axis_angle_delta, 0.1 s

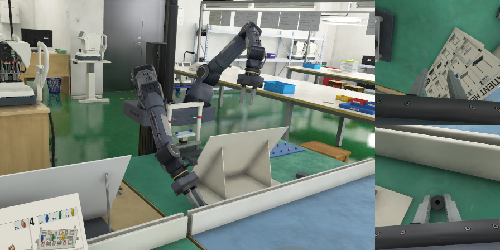R 770 -312 770, 65 28 -71, 40 -92 0, 25. L 512 97 1082, 8 -19 -98, 92 40 0, 36. Base. Camera 1701 -1028 1389, -80 54 -26, 54 84 7

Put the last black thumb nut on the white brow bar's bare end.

right position: -0.3 0.0 2.5; rotation: -0.02 -0.01 1.00 0.5; gripper: 0.0
left position: 0.8 0.9 -1.1; rotation: 0.36 0.14 -0.92 3.6; gripper: 5.9
